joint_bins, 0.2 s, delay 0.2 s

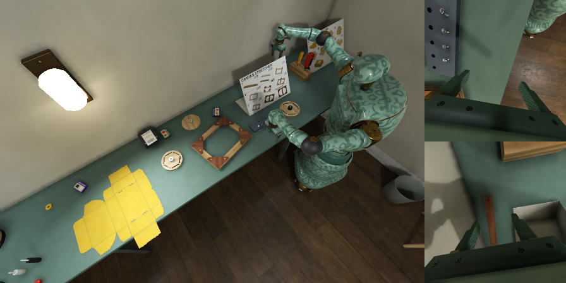R joints 127 64 -116 60 -116 112 92, 538 -571 957, -1 -1 -100, -71 70 0, 69. L joints 115 28 -112 93 -105 86 -100, 542 131 856, 0 -1 -100, -68 73 0, 108. Torso joints 222. Base. Camera 707 885 1999, 17 -49 -86, -98 -18 -9

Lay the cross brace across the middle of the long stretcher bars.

106 123 135 119 138 108 143 160 128 128 128 128 128 128 128 250 128 128 128 128
